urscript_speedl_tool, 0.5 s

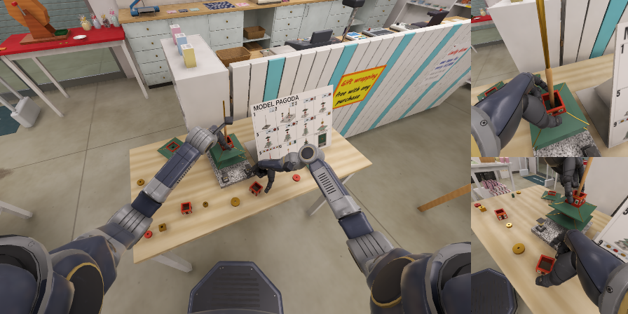R 90 618 349, -35 87 -36, -72 0 69, 54, tips 15 -1 125, 15 94 126, 6 43 74, -10 41 66, -21 39 59. L -45 546 511, 47 86 22, 41 1 -91, 44, tips 15 -6 125, 15 -87 126, 6 -44 67, -10 -41 59, -22 -41 53. Base. Camera 679, 0 79 61, 100 0 0

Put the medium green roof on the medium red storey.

speedl(in_tool([0.000, 0.000, 0.000, 0.00, 0.00, 0.00]), a=5) # right
rq_move(110) # right
set_thumb([0.000, 0.000, 0.000]) # right
set_index([0.000, 0.000, 0.000]) # right
set_middle([0.000, 0.000, 0.000]) # right
set_ring([0.000, 0.000, 0.000]) # right
set_little([0.000, 0.000, 0.000]) # right
speedl(in_tool([0.000, -0.001, -0.003, 0.00, 0.00, 0.00]), a=5) # left
rq_move(110) # left
set_thumb([0.000, 0.000, 0.000]) # left
set_index([0.000, 0.000, 0.000]) # left
set_middle([0.000, -0.002, 0.009]) # left
set_ring([0.000, 0.003, 0.009]) # left
set_little([0.001, 0.002, 0.009]) # left
set_base([0.000, 0.000, 0.000])
